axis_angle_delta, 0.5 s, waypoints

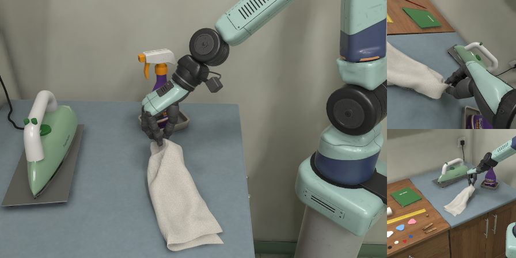R 307 367 91, 1 8 -100, 38 92 7, 0, tips 13 36 125, 25 50 126, 3 51 126, -10 43 56, -22 41 51. Camera -288 812 635, 60 -56 -57, -68 -73 0

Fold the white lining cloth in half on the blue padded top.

position: -1.7 2.0 4.1; rotation: 0.64 -0.16 0.75 23.9; thumb: 0.4 2.5 -0.9; index: -0.5 -1.2 -0.5; middle: 0.2 -1.1 -0.6; ring: 0.0 0.0 0.0; little: 0.1 -0.1 0.1
